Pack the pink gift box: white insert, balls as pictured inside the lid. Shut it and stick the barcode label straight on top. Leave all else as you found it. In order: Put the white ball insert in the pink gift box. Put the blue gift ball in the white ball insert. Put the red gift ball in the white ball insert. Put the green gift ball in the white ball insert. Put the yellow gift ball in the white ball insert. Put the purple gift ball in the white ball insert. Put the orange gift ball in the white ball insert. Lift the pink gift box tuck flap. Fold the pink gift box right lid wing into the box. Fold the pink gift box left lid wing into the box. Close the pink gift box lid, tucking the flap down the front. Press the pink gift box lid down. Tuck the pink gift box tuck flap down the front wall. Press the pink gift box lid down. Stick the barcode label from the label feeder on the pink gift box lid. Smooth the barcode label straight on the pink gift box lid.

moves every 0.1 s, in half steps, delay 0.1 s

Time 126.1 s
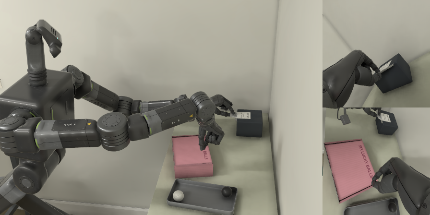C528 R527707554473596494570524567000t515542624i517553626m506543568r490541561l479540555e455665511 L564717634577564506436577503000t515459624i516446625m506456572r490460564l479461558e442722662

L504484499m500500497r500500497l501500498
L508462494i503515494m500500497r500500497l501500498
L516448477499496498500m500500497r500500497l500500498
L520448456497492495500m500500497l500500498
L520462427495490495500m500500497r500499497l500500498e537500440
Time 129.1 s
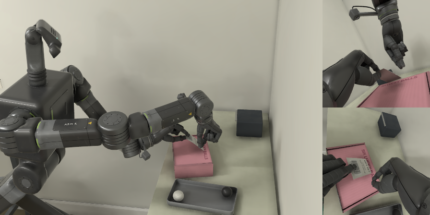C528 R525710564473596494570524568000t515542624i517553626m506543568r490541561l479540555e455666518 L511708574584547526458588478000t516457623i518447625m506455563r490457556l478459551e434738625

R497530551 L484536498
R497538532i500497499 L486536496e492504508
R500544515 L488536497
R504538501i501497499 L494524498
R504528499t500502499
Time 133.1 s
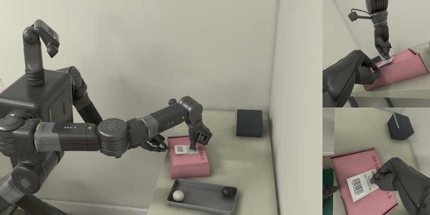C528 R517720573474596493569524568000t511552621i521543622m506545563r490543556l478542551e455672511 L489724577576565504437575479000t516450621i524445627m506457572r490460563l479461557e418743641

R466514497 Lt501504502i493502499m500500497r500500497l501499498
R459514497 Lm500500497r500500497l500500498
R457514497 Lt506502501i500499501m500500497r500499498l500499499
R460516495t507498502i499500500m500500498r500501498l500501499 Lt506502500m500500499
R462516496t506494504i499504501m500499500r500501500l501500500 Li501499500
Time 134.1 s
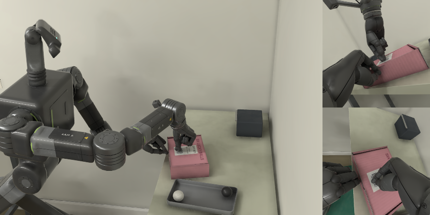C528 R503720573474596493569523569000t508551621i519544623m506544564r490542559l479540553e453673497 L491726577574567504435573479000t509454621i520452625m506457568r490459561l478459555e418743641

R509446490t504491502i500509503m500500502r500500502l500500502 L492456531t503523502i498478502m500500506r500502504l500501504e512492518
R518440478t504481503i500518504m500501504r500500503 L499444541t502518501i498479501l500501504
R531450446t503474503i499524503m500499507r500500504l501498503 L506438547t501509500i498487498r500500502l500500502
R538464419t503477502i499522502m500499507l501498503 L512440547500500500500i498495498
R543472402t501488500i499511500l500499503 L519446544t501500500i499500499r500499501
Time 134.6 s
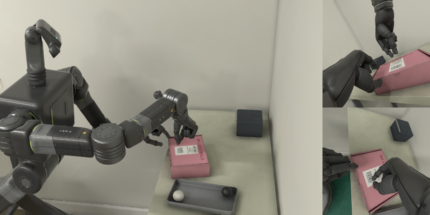C528 R506709568474596493569524569001t511535623i519559626m506544570r490542562l479540556e452667496 L489715585574567504435573479018t513477623i517430627m506457574r490461565l478461559e420741645

R544470398t501496500i498504500r500500502 L527446547i499501500e539476523
R543470400t502499501 L535448547
R540472405r500499501l500500501 L538452545t501499501
R527486439i499500500r500499501 L526472528i499501500
R513496475 L511490511t501499501
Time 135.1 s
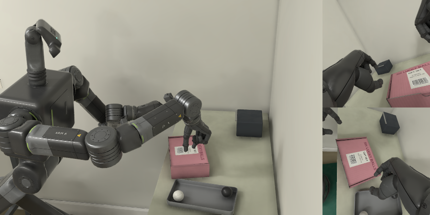C528 R516700542473596493569524569018t513524624i517570626m506543574r490541565l478539559e450664488 L497700598574567504435573479018t514476624i516429626m507457574r490460566l478461559e429735652

Rt501500500
Ri499499500
hold
Rt501501500
hold
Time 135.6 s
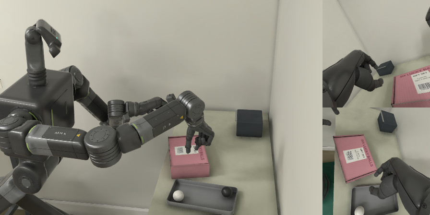C528 R517700541473596493569524569017t515524624i515570626m506543574r490540566l478539559e450663488 L497699599574567504435573479017t515476625i515430626m507457574r490460566l478461559e429735652

hold
R502504499 L502506499
hold
hold
hold
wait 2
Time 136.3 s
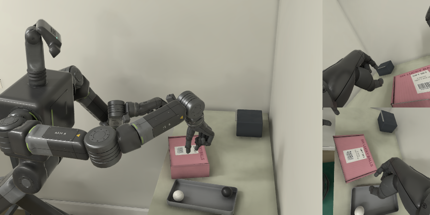C528 R517700541473596493569524569017t515524624i515570626m506543574r490540566l478539559e450663488 L497700599574567504435573479017t515476625i515430626m507457574r490460566l478461559e428735652

hold
hold
hold
hold
hold
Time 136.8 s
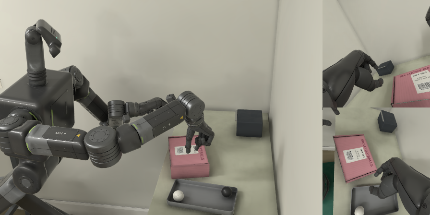C528 R517700541473596493569524569017t515524624i515570626m506543574r490540566l478539559e450664488 L497700599574567504435573479017t515476625i515430626m507457574r490460566l478461559e428735652

done
